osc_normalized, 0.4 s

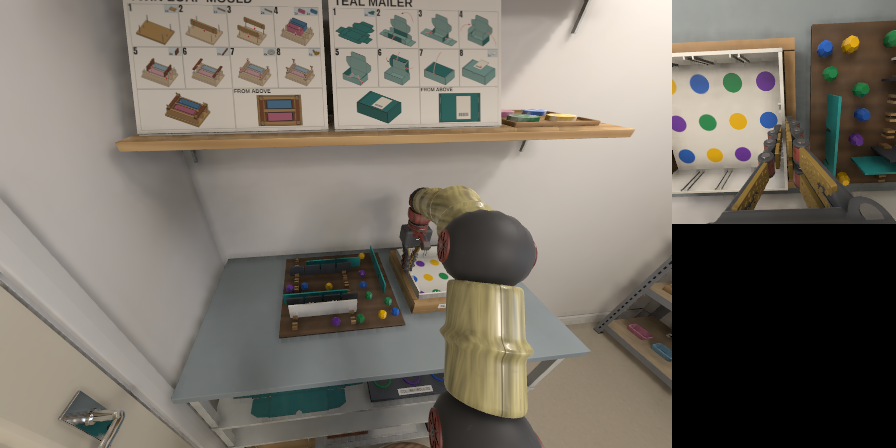R 575 -291 91, 0 0 -100, 21 98 0, 4. Base. Camera 62 160 707, 79 -26 -56, -31 -95 0

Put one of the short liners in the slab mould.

[0.000, 0.003, -0.035, 0.000, 0.000, 0.000, 0.78, 0.000, 0.000, 0.000]
